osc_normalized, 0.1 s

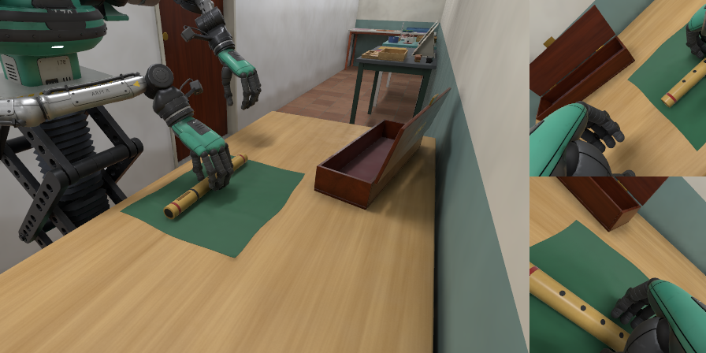R 491 5 804, 0 -1 -100, 100 5 0, 39, tips 15 19 125, 21 74 126, 3 74 126, -13 74 121, -27 76 109. L 406 249 901, -1 -1 -100, -99 13 0, 36, tips 15 -22 125, 21 -73 125, 4 -73 125, -12 -73 122, -27 -75 109. Base. Camera 864 -473 1134, -40 78 -48, 88 47 2

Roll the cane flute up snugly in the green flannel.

[-0.011, -0.009, 0.080, 0.000, 0.000, 0.000, 0.17, 0.000, 0.000, 0.000, 0.000, 0.000, 0.000, 0.000, 0.000, 0.000, 0.000, 0.000, 0.000, 0.000, 0.000, 0.000, 0.014, -0.099, -0.029, 0.000, 0.000, 0.000, 0.24, 0.000, 0.000, 0.000, 0.000, 0.000, 0.000, 0.000, 0.000, 0.000, 0.000, 0.000, 0.000, 0.000, 0.000, 0.000, 0.000, 0.000, 0.000]
